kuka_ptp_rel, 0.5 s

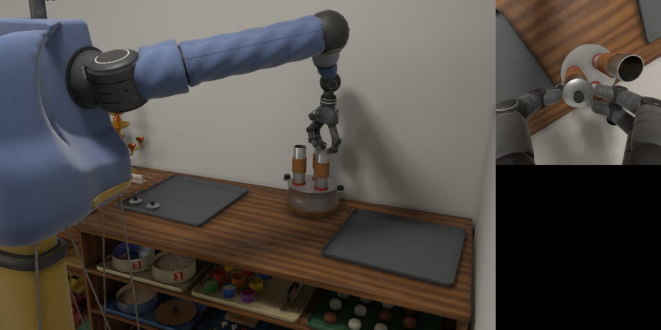R joints 109 49 -124 78 -68 18 64, 884 -509 278, 6 7 -100, 56 83 9, 49, tips 0 -38 163, 15 33 160, -15 33 160. Torso joints 815. Base. Camera -838 -1066 823, 84 43 -32, 46 -89 -1

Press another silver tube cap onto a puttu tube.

PTP_REL {A1 3.50, A2 -0.08, A3 0.49, A4 4.01, A5 -2.41, A6 0.32, A7 3.27}
GRIP(71.2)
SET_thumb({thumb_x 0.0, thumb_y -8.3, thumb_z 10.8})
SET_index({index_x 0.0, index_y 11.4, index_z 17.2})
SET_middle({middle_x 0.0, middle_y 12.5, middle_z 18.1})
